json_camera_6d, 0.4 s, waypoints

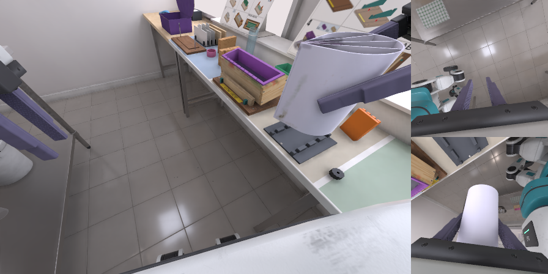R 192 -87 243, -75 31 59, -19 75 -63, 90. L -316 15 296, 0 64 77, -23 -75 62, 40. Base. Head -13 50. Camera 378, 0 -64 -77
{"right": {"position": [0.192, -0.087, 0.243], "rotation": [0.633, 0.586, 0.506, -0.189, 0.751, -0.633], "gripper": 0.090}, "left": {"position": [-0.316, 0.015, 0.296], "rotation": [-0.973, 0.179, -0.147, -0.232, -0.746, 0.624], "gripper": 0.040}, "base": [0.000, 0.000, 0.000], "head": [-0.227, 0.873]}

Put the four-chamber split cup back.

{"right": {"position": [0.192, -0.087, 0.243], "rotation": [0.632, 0.586, 0.507, -0.189, 0.751, -0.633], "gripper": 0.080}, "left": {"position": [-0.315, 0.015, 0.295], "rotation": [-0.972, 0.182, -0.146, -0.233, -0.749, 0.620], "gripper": 0.040}, "base": [0.000, 0.000, -0.127], "head": [-0.224, 0.872]}
